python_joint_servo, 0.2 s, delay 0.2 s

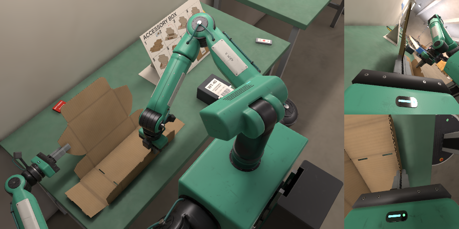R joints 105 17 -119 121 -90 62 10, 415 -25 909, 1 -1 -100, -100 0 -1, 3. L joints 42 44 -39 79 143 -72 -59, 640 213 1000, 1 -100 -1, -90 -1 44, 2. Torso joints 638. Base. Camera -56 426 2017, 38 -46 -80, -77 -64 0
right.servo_j([1.841, 0.297, -2.071, 2.112, -1.565, 1.089, 0.175])
right.gripper.move(0.003)
left.servo_j([0.724, 0.765, -0.676, 1.375, 2.499, -1.252, -1.030])
left.gripper.move(0.002)
torso.move(0.638)
base.move(0.000, 0.000, 0.000)

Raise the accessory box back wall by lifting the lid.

right.servo_j([1.840, 0.298, -2.072, 2.111, -1.566, 1.089, 0.175])
right.gripper.move(0.000)
left.servo_j([0.724, 0.713, -0.624, 1.338, 2.507, -1.467, -1.246])
left.gripper.move(0.000)
